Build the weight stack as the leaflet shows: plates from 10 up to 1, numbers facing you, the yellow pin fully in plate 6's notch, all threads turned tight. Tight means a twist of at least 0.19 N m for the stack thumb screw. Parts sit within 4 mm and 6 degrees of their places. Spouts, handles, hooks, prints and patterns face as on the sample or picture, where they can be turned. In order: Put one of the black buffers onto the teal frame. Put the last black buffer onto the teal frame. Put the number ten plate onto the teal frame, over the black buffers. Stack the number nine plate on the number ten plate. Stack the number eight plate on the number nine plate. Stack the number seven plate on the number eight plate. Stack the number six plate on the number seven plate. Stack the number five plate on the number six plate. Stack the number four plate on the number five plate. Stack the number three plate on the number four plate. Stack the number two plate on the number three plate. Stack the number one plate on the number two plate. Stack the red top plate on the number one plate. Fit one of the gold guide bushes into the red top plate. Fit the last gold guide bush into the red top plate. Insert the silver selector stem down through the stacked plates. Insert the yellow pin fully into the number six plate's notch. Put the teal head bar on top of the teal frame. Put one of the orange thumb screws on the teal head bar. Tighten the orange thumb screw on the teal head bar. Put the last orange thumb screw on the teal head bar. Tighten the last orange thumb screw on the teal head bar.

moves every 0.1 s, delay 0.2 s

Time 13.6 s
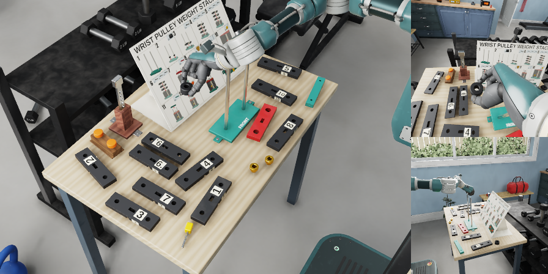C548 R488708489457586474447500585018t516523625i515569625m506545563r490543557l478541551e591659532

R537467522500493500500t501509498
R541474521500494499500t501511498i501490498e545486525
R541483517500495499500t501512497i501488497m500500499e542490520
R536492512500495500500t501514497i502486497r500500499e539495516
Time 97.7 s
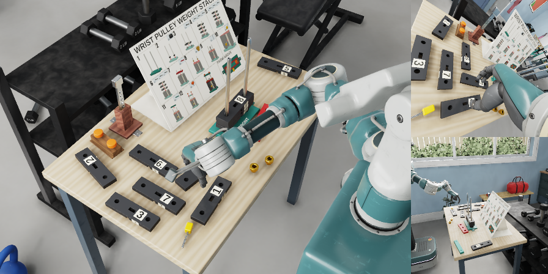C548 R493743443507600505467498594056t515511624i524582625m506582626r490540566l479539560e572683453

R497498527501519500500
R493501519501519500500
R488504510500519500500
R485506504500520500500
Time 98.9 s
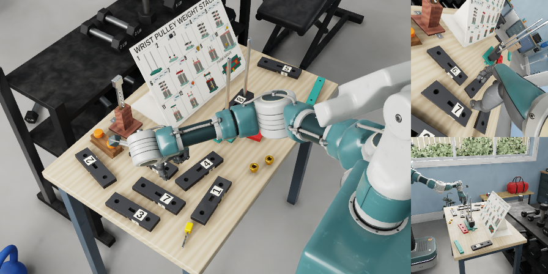C548 R470752444508600498545498589056t515511624i524582625m506582626r490540566l479539560e536692434

R488505488500507500500
R496501495
hold
hold
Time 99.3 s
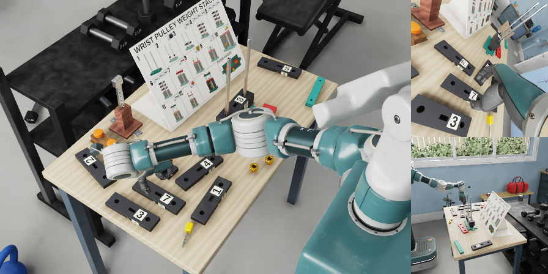C548 R463755438508600496555499583056t515511624i524582625m506582626r490540566l479539560e527693426

hold
hold
R500513499
R501526500
R501531500
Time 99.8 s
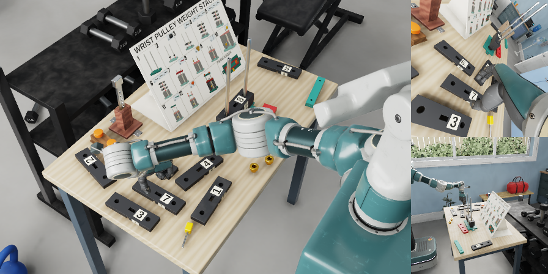C548 R463756439507600496555499583056t515511624i524582625m506582626r490540566l479539560e527694426

R501526500
R501522498
R501516499
R500509499
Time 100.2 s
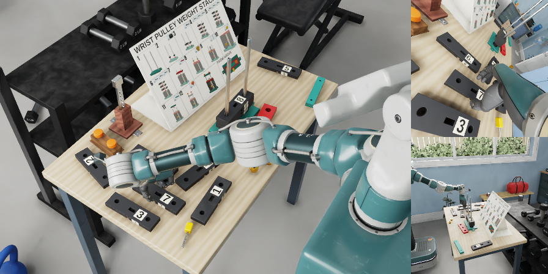C548 R464768439508600496555499583056t515511624i524582625m506582626r490540566l479539560e526698421

hold
R501500499501500500500
hold
Rt501503500i500497500m500497500
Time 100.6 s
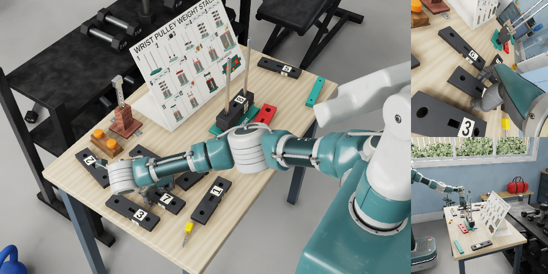C548 R463772439507600497555499583056t514511624i524582625m506582626r490540566l479539560e526699419

Rt500505500i500495500m500495500
Ri500495500m500495500
Rt500505500i500495500m501494500
Rt501505500i500495500m501494500
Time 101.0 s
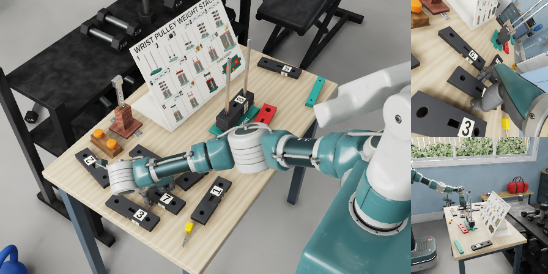C548 R463771439507600497555499583051t515513624i524579625m506579626r490540566l479539560e526699419

Ri500495500m500499500
Rt501505500i500501500
Ri500497500m500496499
Rt502518497i499490498m500489497r500500498l500500498
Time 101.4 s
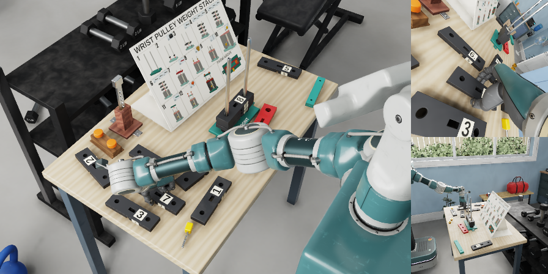C548 R464771439507600497555499583045t515515625i524575626m506575626r490540566l479539560e526699420

Rt503530492i498483496m499483494r500500497l501500497
Rt503534490i498483496m499483494r500500497
Rt503535489i498482495m499482494r500500497l501501497
Rr500500497
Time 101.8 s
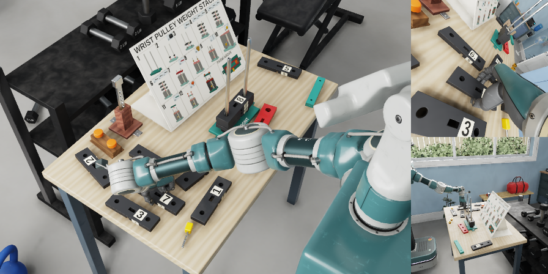C548 R463772439507600497555499583040t515518624i523573625m506573625r490540563l479539558e526699419

Rl500500498
Rr500500497l500500498
R501498499
R501489499r500501497l500501498
R500477499e502490511
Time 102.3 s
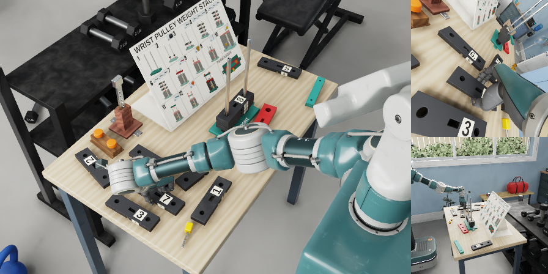C548 R463772439507600497555499583040t515518624i523573625m506573625r490540559l479540554e526699420

R499462499e502484516
R499451502500499500500r500501499l500501498
R500450515500492500500
R500455529500486500500
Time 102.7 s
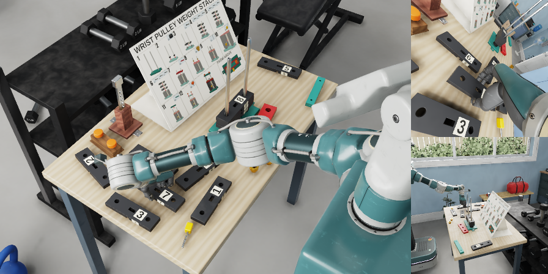C548 R464762439508600497555498584040t515518624i523573625m506573626r490541557l478541552e528694426

R503458537500482500500i499482496r499501499
R505457536500481500500
R509455533500480500500
R511454530500480500500e528473528
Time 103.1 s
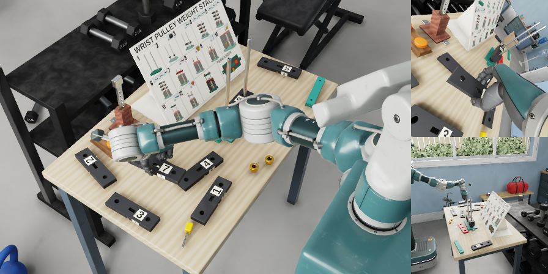C548 R464744452508600499537498593040t515518624i523573625m506573626r490542556l478541551e535685438

R516452528500481500500e531471527
R519452525500481500500e535474524
R523451523500481500500e539475522
R525452521500481500500e541475519
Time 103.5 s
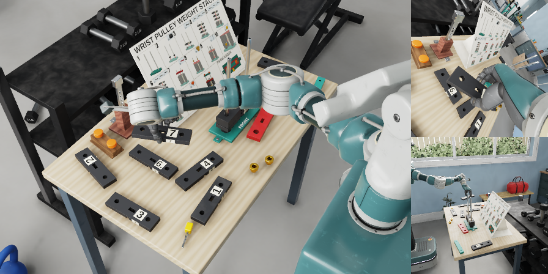C548 R470725465508600501509498600040t515518624i524573626m506573626r490542556l478542551e549674449

R527453521501481500500
R529455521500481499500
R532458521500481499500
R533460522500481500500
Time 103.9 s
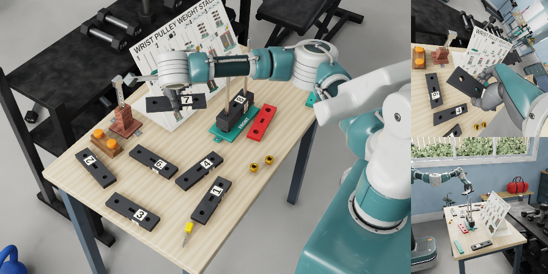C548 R482705476508600504477498597040t515518624i524573626m506573626r490542556l478542551e567665456

R535463523500481500500
R536467525500481500500
R536474528501481500500
R536479530501481500500
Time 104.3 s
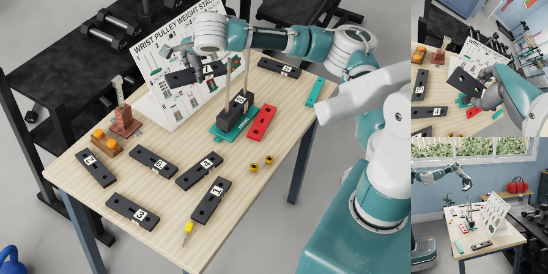C548 R497690486507600506451498587040t515518624i524573626m506573626r490542556l478542551e588659458

R536486534500480500500t502535489r500501500e539492493
R536493537500480500500
R534499539501482500500
R530505537501484499500
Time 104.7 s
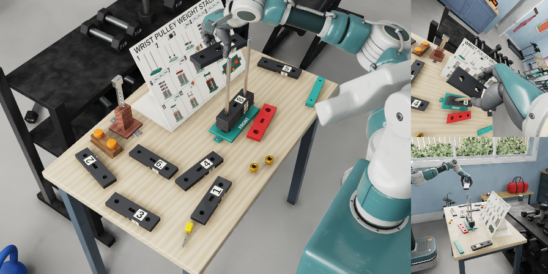C548 R510685499505600508431498573040t515518624i524573626m506573626r490543556l478542551e604656455

R521510527501488500500
R512513515501493500500
R505508505
R502501500500499500500
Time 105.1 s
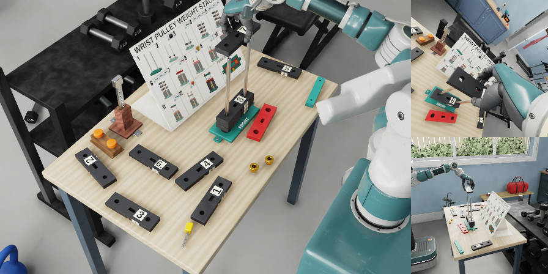C548 R521690514503599510418497557040t514518624i524573626m506573626r490543556l478542551e609657453

hold
R500497497
hold
hold
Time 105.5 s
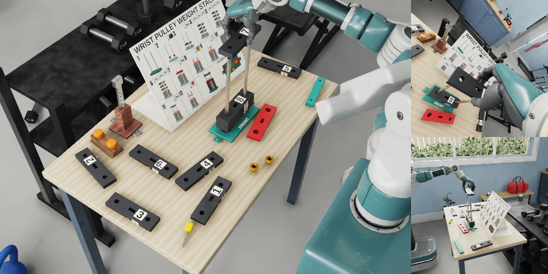C548 R521691515503599510417497556040t514518624i524573626m506573626r490543556l478542551e609657453

hold
R500502497
R500508496500501500500
R500511496
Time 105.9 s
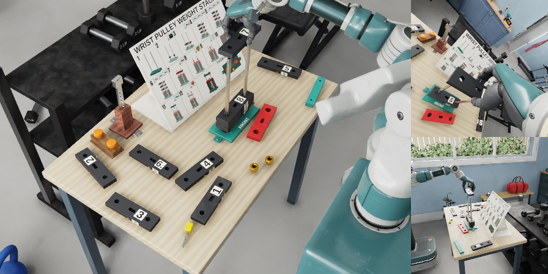C548 R521691515503599510417497556040t514518624i524573626m506573626r490543556l478542551e609657453

R500510497
R501508498
R501507498
R500503498
